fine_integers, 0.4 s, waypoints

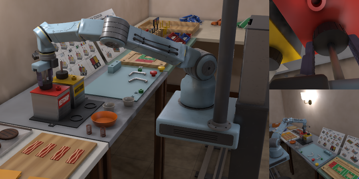R 655 212 152, 0 1 -100, 16 99 1, 51. Base. Camera -178 1432 688, 32 -87 -38, -94 -34 -1
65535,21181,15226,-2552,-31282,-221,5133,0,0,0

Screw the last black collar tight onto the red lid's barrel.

65004,21307,14924,-5585,-30863,-93,4305,5,-16,-1
